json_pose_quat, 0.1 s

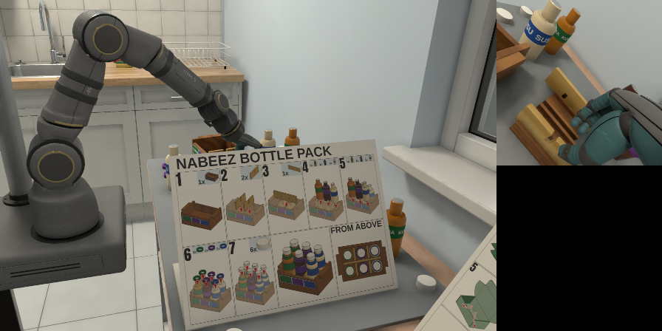R 515 143 98, 0 0 -100, 100 10 0, 26, tips 13 20 105, 18 58 105, 3 58 105. Base. Camera 219 -839 540, 26 88 -39, 96 -28 2
{"arm": {"position": [0.515, 0.143, 0.098], "rotation": [0.002, -0.672, -0.741, 0.000], "gripper": 0.026, "thumb": [0.013, 0.020, 0.105], "index": [0.018, 0.058, 0.105], "middle": [0.003, 0.058, 0.105]}, "base": [0.000, 0.000, 0.000]}

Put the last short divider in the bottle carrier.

{"arm": {"position": [0.516, 0.132, 0.087], "rotation": [-0.002, -0.706, -0.708, -0.001], "middle": [0.004, 0.058, 0.105]}}
